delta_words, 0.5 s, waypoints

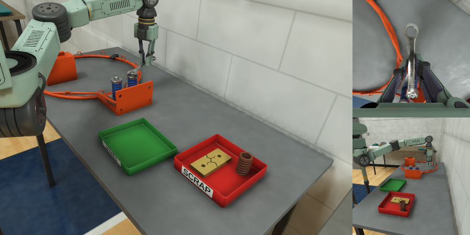R -99 406 1066, -1 100 0, 93 1 -38, 17. Base. Camera 536, 4 54 84, 100 -7 0

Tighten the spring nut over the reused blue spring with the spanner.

R right 50 near 38 cw 30 close 16
